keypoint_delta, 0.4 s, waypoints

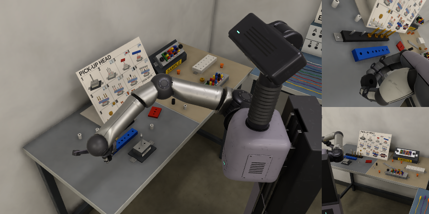R -201 888 734, 0 100 0, 15 0 99, 19, tips 13 23 104, 20 54 105, 5 54 105, -9 35 48. Base. Camera 1833, 0 65 76, 100 0 0

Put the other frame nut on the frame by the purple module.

R523464525511500515490500485t502521493i498490497m499491496r500501498 B500500500
